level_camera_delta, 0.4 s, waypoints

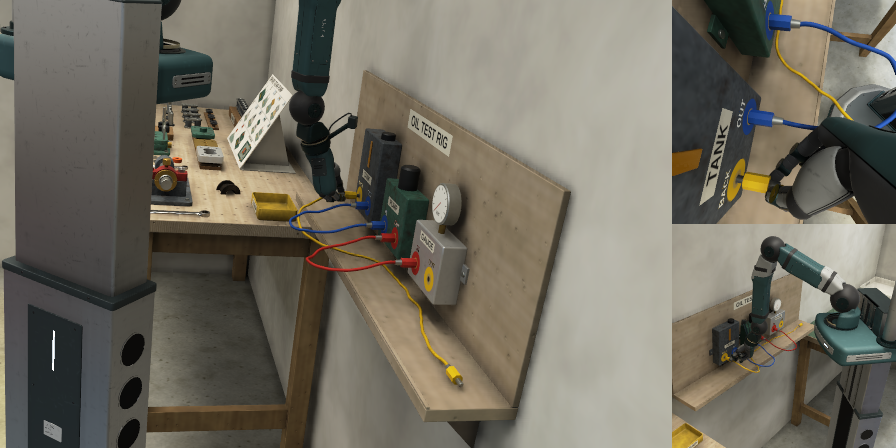R 75 494 1667, 42 57 71, -1 78 -62, 0, tips 14 37 124, 20 55 126, 6 45 63. Base. Camera 584, 4 32 95, 99 -13 0

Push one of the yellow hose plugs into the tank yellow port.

R517495508500500499500t503519493i500480491m500500500 B500500500
